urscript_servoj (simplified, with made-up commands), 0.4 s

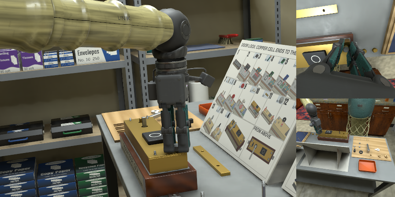R joints 108 67 67 113 -86 -82 63, 662 -377 103, 0 0 -100, -32 -95 0, 19. Torso joints 642. Camera 510 -1206 381, 12 97 -21, 99 -14 -8
servoj([1.8901, 1.1653, 1.1727, 1.9767, -1.4954, -1.4257, 1.1061])
rq_move(211)
set_torso([0.642])

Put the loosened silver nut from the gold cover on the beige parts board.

servoj([1.8926, 1.1658, 1.1682, 1.9777, -1.4960, -1.4223, 1.9254])
set_torso([0.644])
